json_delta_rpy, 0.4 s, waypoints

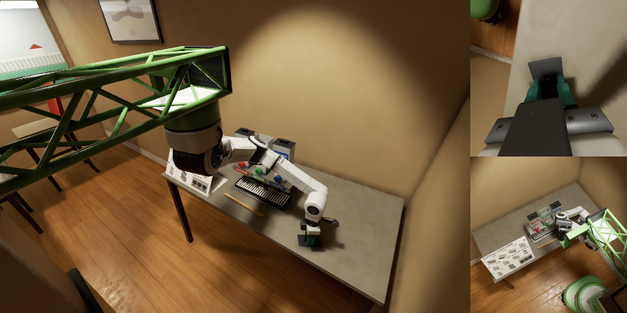R 655 -241 25, 0 0 -100, 85 53 0, 34. Base. Camera 31 -394 890, 62 55 -55, 62 -78 -8

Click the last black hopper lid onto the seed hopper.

{"arm": {"position": {"x": 0.1, "y": 0.0, "z": 0.6}, "grip": 0.00}, "base": {"forward": -0.1, "left": -0.1, "turn_left": 0.0}}
